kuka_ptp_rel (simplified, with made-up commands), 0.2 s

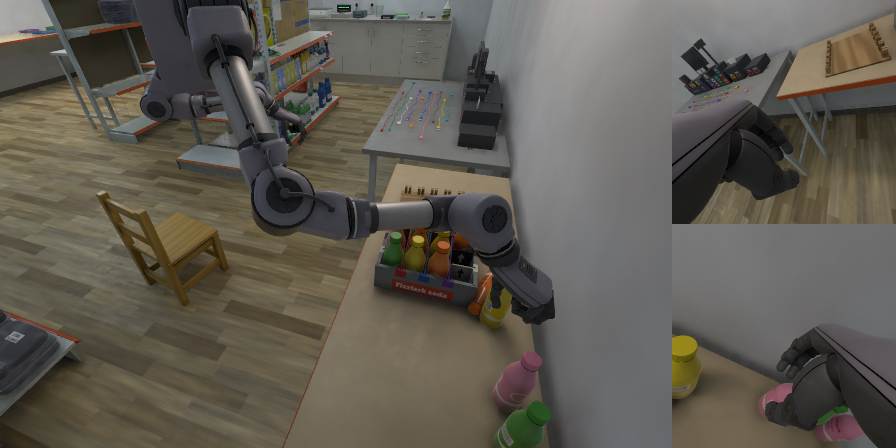R joints -1 48 80 20 -56 53, 442 -662 983, 0 0 -100, 65 -76 0, 39, tips 15 20 124, 23 74 125, 5 74 125, -11 40 66, -27 38 59. L joints -42 12 135 10 -52 8, 268 276 965, 5 -11 -99, -100 3 -5, 20, tips 15 -29 124, 22 -64 125, 5 -65 125, -11 -41 66, -27 -38 60. Torso joints 618. Base. Camera 1 -901 1496, 27 74 -62, 93 -36 -2

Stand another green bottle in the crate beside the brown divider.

R: PTP_REL {A1 1.30, A2 2.09, A3 -6.85, A4 -0.11, A5 0.05, A6 6.14}
R: GRIP(39.5)
L: PTP_REL {A1 0.05, A2 0.06, A3 -0.01, A4 0.01, A5 -0.02, A6 0.05}
L: GRIP(20.8)
